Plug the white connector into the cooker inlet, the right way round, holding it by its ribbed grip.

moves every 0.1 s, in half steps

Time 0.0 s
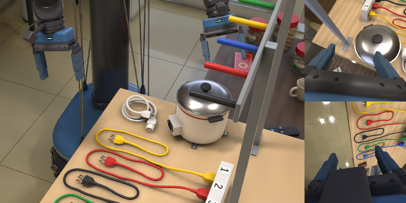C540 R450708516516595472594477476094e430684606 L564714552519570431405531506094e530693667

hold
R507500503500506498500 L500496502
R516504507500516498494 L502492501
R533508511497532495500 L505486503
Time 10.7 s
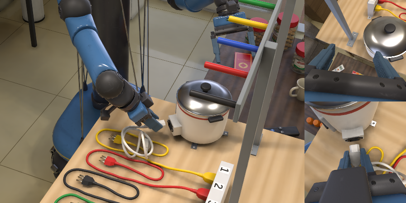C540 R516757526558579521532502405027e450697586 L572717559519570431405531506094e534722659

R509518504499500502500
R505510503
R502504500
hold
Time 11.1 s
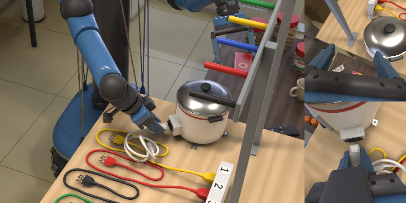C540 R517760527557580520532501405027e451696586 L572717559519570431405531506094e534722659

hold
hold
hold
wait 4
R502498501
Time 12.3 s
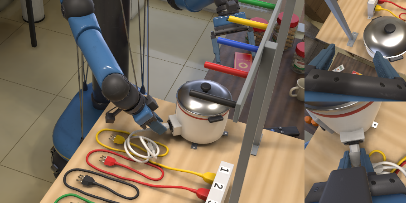C540 R519759527557580521533502405027e452695586 L572717559519570431405531506094e534722659

R509500504
R511500504501498498500
R514498505
R516498507
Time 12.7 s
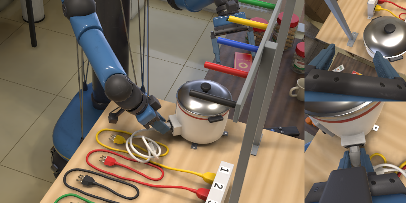C540 R521760528557579522533502406027e453694585 L572717559519570431405532506094e534722659

R516498507
R518498508
R520498508501500496500
R518498506
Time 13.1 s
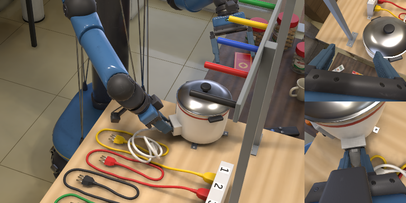C540 R522760528557579521533502406027e454694585 L572717558519570431405532506094e534722659

hold
hold
R505498503
R500498500500500500510
R500500500500500500505
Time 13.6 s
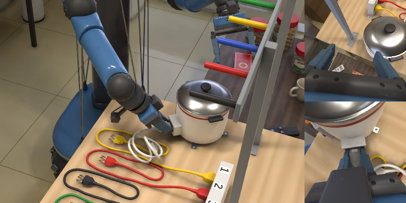C540 R522760528557579521533502405027e454694586 L573717559519570431405531506094e534722659

hold
hold
hold
hold
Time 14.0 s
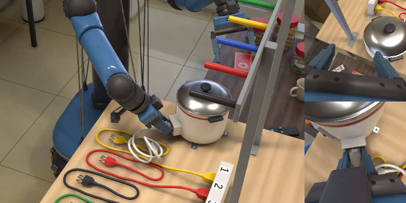C540 R522760529557579521533502406032e454694585 L572717559519570431405532506094e534722659

R500500500
R495500497
R489502496
R480504494
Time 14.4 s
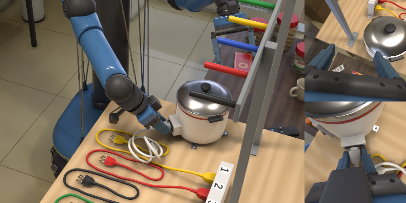C540 R521760528557579522533502406032e454694585 L573717559519570431405531506094e534722659

R478506495
R480504494
R485504495
hold
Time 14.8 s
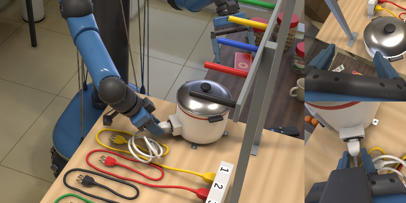C540 R517761527558579521533502406032e451695585 L572717559519570431405531506094e534722659

hold
R500500500500500500468
hold
hold
R500498500
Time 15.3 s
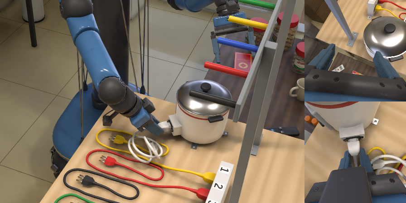C540 R517761527558579522533502406025e451695585 L572717559519570431405531506094e534722659

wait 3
R502498501
R507498503500500498500
R514498505501500496500
R518498508
R523496509501498496500
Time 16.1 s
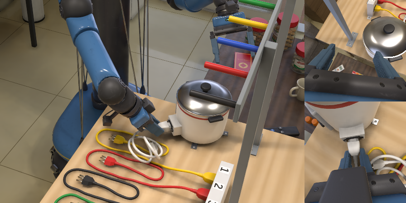C540 R517761527558579522532502405024e451695585 L572717558519570431405532506094e534722659

R527496512503498493500
R532496513
R536496514
R539496516501498494500
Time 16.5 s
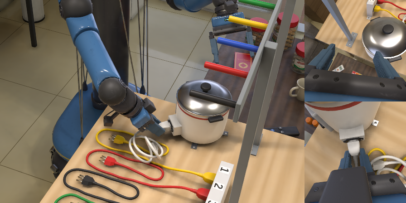C540 R518761527559578522533502406024e452694584 L571717558519570431405532506094e534722659

R539496516
hold
hold
R528496514
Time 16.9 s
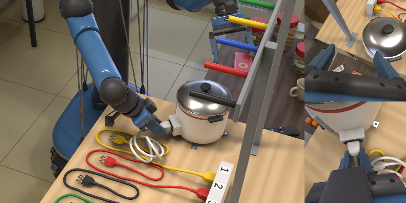C540 R519761527559578522533502406024e453694584 L571717558519570431405532506094e534722659

R523496511501500496500
R514498507501500498500
R507498504
R502498501500500500500
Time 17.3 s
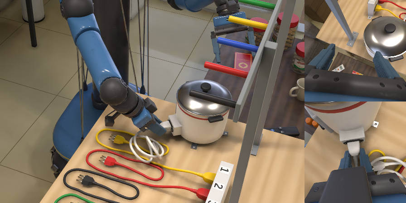C540 R519761527559578522533502406024e452694584 L573717559519570431405532506094e534722659

R500500500
R500500500
R500500500500500500515
hold
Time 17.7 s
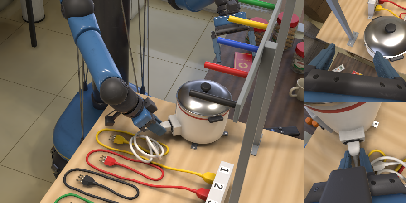C540 R519761527559578522533502406024e452694584 L573717559519570431405531506094e534722659

hold
hold
hold
hold
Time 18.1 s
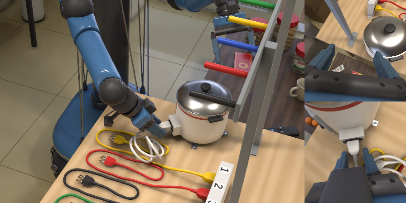C540 R518761527559578522533502405039e452694584 L572717559519570431405531506094e534722659

R498498500
R496490499
R493478497
R487462497
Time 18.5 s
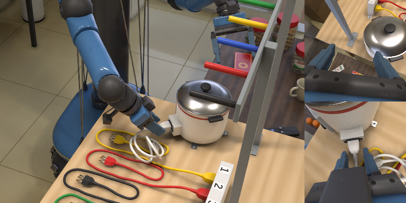C540 R517758526559578522532502405039e451695585 L572717559519570431405531506094e534722659

R481450496501498498510
R474440494503498495500
R469432489503500493522
R465430490504500489500
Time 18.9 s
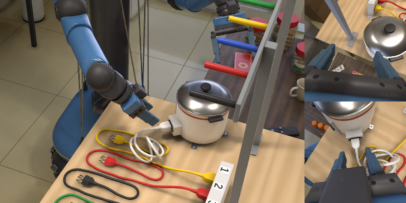C540 R511744525562575523533502406056e447698586 L572717559519570431405531506094e534722659

R465432490504500489517
R471444492502500491500
R480462494503500493500
R491482498
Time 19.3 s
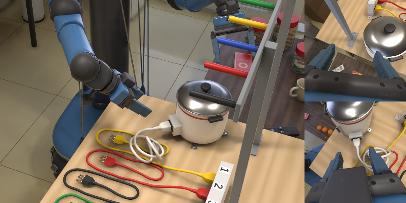C540 R505733523566571524533501405066e443698585 L572717559519570431405531506094e534722659

hold
hold
hold
hold
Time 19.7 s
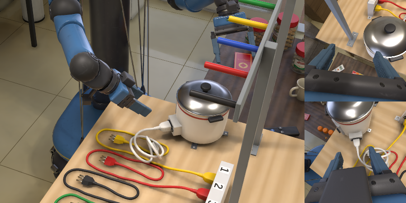C540 R505733523566571524533502406066e443698585 L572717559519570431405531506094e534722659

hold
hold
hold
hold
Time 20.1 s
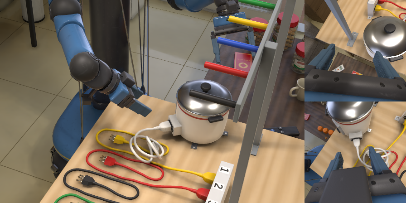C540 R505733523566571524533502406066e443698585 L572717559519570431405531506094e534722659

done
